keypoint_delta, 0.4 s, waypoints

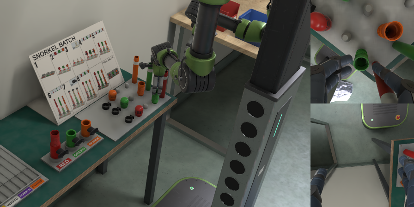R 297 1038 1737, 0 100 -1, -60 0 -80, 126, tips 0 -75 146, 12 74 147, -12 74 147. L 125 1140 1562, 0 100 0, 0 0 100, 36, tips 0 27 145, 12 -26 146, -12 -26 147. Base. Camera 1984, 6 62 79, 99 -10 0

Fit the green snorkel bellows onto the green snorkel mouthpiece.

R500500500i500500500m500500500 L500517499499499497499499506t500500500i500501500m500500500 B500500500
